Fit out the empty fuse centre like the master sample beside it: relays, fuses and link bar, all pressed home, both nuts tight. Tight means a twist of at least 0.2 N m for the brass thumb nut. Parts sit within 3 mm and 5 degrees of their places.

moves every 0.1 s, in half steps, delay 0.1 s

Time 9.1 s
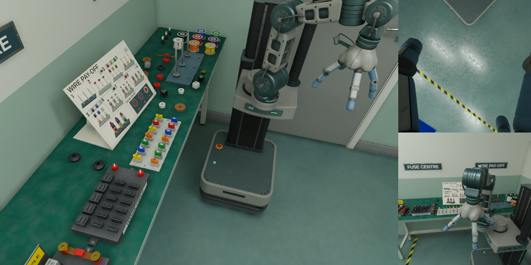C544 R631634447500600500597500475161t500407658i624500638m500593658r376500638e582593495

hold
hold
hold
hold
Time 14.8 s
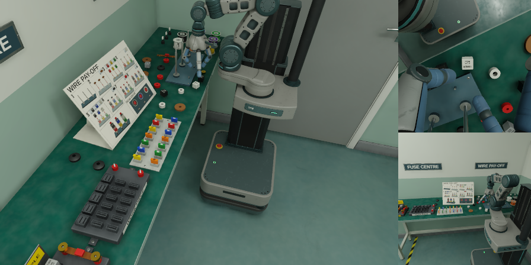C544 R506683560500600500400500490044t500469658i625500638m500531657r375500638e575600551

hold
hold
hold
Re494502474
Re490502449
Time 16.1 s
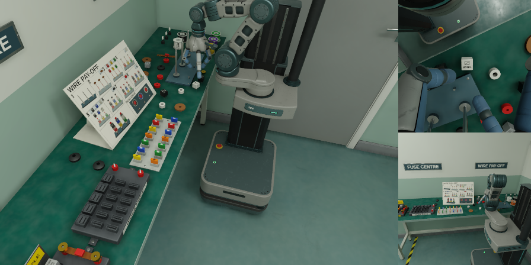C544 R505684559500600500401500490044t500469658i625500638m500531657r375500638e568600529

Re470490460
Re470490463
Re471490467
Re472490471
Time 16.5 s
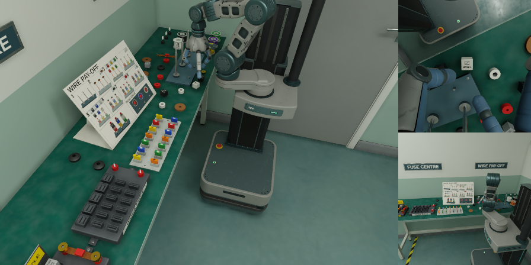C544 R505684559500600500401500490044t500469658i625500638m500531657r375500638e562598520

Re474490475
Re475490479
Re478490482
Re479490484
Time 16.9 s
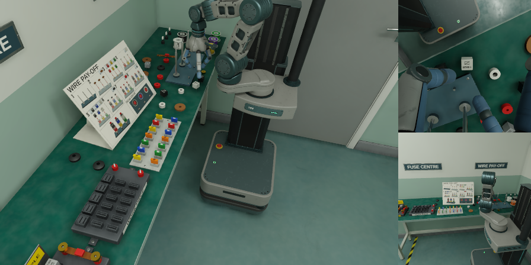C544 R505684559500600500401500490044t500469658i625500638m500531657r375500638e557595514

hold
Re487494490
hold
hold
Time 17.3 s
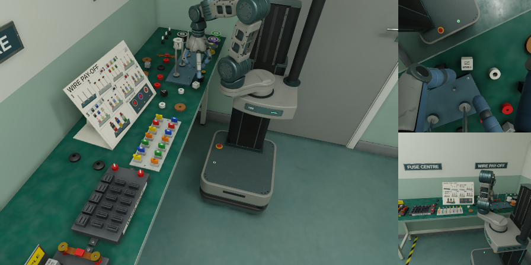C544 R505684560500600500401500490044t500469658i625500638m500531657r375500638e553594511

Re493498495
R500510500500514500500
R502534493500540500500
R499554493500564500500
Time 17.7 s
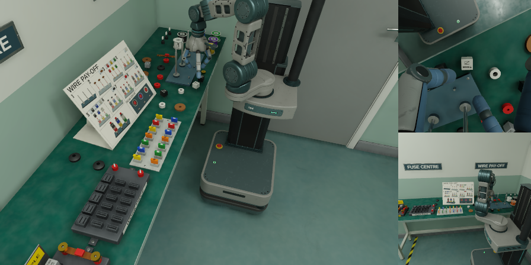C544 R506684559500600500400500493044t500469658i625500638m500531657r375500638e552593511

R500568490499576498500
R501568489500576500500
R501568492500566500500
R501560494500548500500
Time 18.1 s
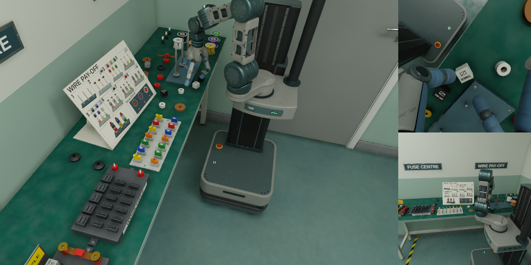C544 R505697557500600499409501542044t500469658i625500638m500531657r375500638e548593514

R499548496501526502500
R499532498t500506500m500495500
R502518499
Rt500506500m500495500
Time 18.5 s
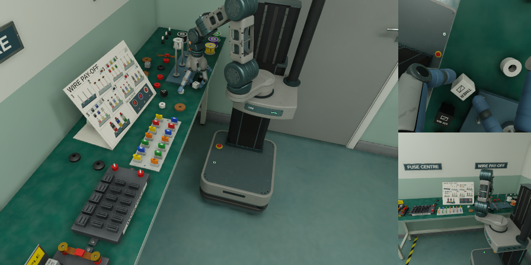C544 R505708557500600500422500562042t500470658i625500638m500531658r375500638e543594519

Rt500506500m500495500
Rt500506500m500495500
Rt500506500m500495500
Rt500506500m500495500
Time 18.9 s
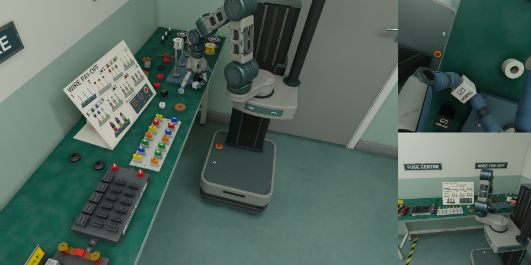C544 R506709556500600500421500562027t500478658i625500638m500524658r375500638e543595519

Rt500509495i497500502m500486493r503500502
R495484494t500519489i493500506m500471483r507500506
R485454481500498500500t500527482m500459470
R472434459500494500500t500526483i493500505r507500505
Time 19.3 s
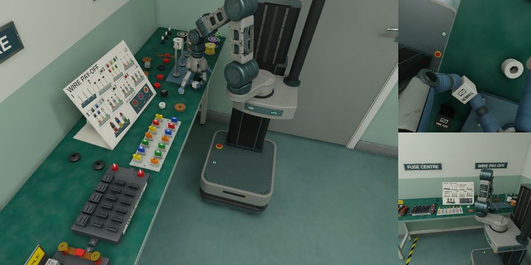C544 R505708556500600500421500562022t500481657i622500640m500522657r378500640e544594518

R453438430500490500500t500526483i493500505r507500505
R440450407500488500500i493500505r507500505
R434456399500488500500t500526484i493500505m500460472r507500505
R433458398500488500500i493500505r507500505
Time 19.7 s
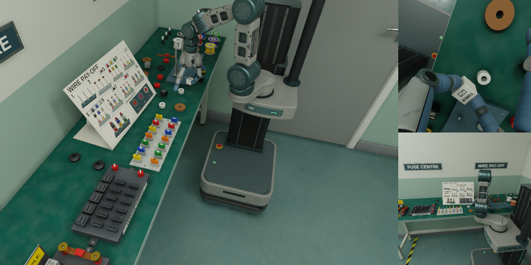C544 R496695543500600500418499557021t500482656i614500646m500522657r386500646e550594510

R433458398500488503500i493500504r507500504
R433460398500486503500i493500504r507500504
R433466398500486503500i492500504r508500504
R430474397498486501500
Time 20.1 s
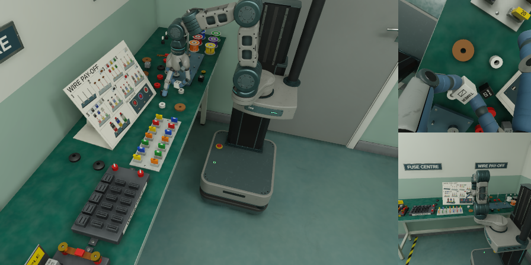C544 R482686521499600501413498549021t500482656i605500651m500522657r394500651e548594506

R429482396498486501500i495500503m500460471r505500503
R430490394500486503500
R430500394500488503500i497500502r503500502e441528465
R430504394500488503500e436536459
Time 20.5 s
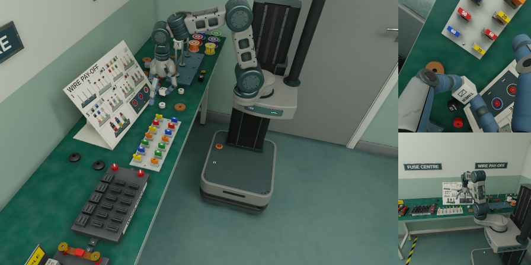C544 R467682499498600501409498540021t500482656i599500655m500522657r401500655e538597502

R427508394500486503500
R430508397500486503500
R432510403498488504500
R441508414498488504500
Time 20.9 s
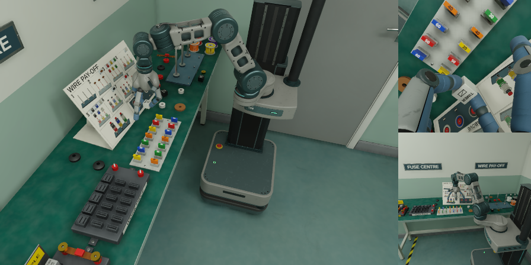C544 R453683477498600502405497532021t500482656i597500656m500522657r403500656e523606493

R450506432498490501500
R465504454498494501500
R482502478
hold
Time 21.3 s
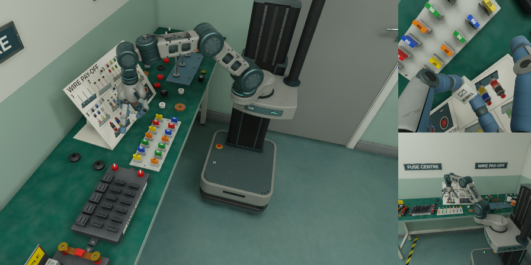C544 R443685462497600501403497525021t500482656i597500656m500522657r403500656e512615486

hold
hold
Rt500525485
B505500500
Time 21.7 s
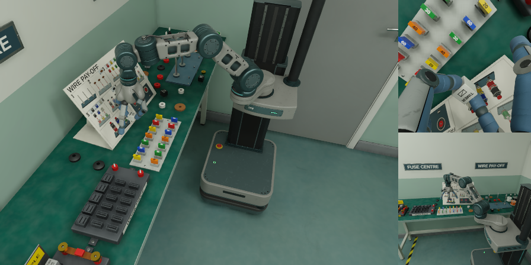C544 R442685461496600501403496525021t500482656i597500656m500522657r403500656e512615486

B514500500
B525500500
B535500500
B544500500
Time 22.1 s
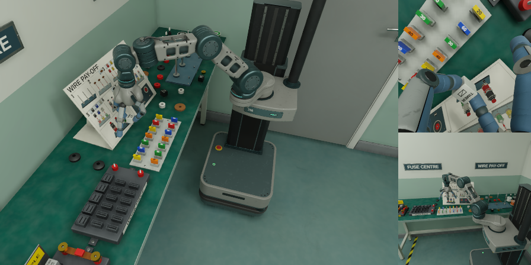C544 R441684456496600501403496525021t500482656i597500656m500522657r403500656e511615481

R499502498 B552500500
B558500500
B562500499
B565500499
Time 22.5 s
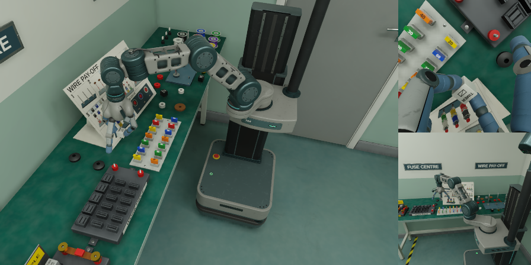C544 R435685434496600501403496525021t500482656i597500656m500522657r403500656e505615459

B566500499
R500500500m500459470 B565500500
B562500500
B558500500
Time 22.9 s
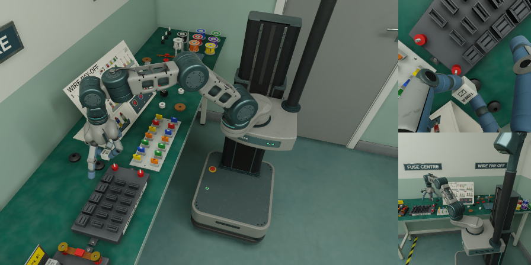C544 R427685406496600501403496525021t500482656i597500656m500522657r403500656e497615431

B551500500
B544500500
B535500499
B525500499
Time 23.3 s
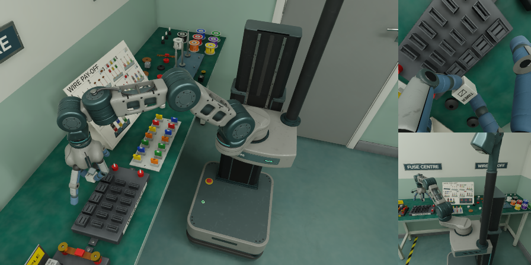C544 R422685384496600501403496525021t500482656i597500656m500522657r403500656e492615409

B514500500
hold
hold
hold
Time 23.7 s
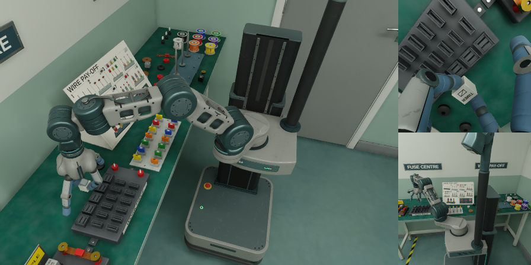C544 R420685377496600501403496525021t500482656i597500656m500522657r403500656e490615402

hold
R505520503
R510540510500498500500
R513546510
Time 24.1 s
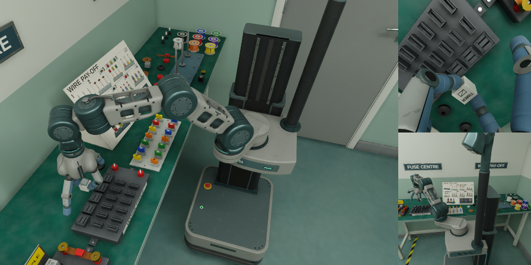C544 R420686378496600501403496525021t500482656i597500656m500522657r403500656e490615402

R512538508500498500500
R507524505
R501510502
hold
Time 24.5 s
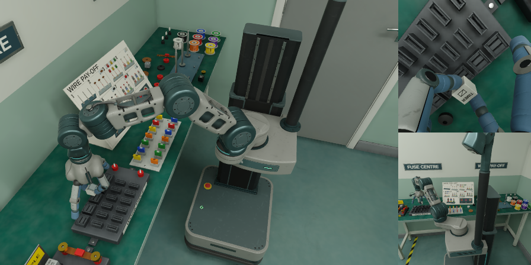C544 R422694380496600501403496524021t500482656i597500656m500522657r403500656e491615403

hold
R500500500
Rt500524486m500459469
hold
R500504500501500502500t500528482m500454462
R504512499503502503500t500530481m500453460
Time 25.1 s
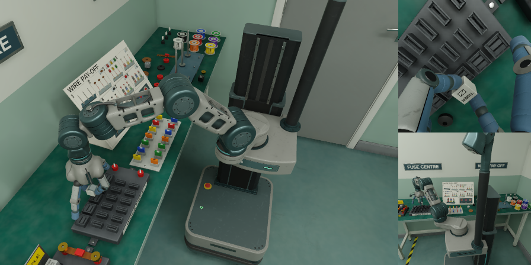C544 R422695380496600501403496524021t500482657i597500656m500521657r403500656e491615403

R506520498
R503520497m500453459
R500524500
R500526500
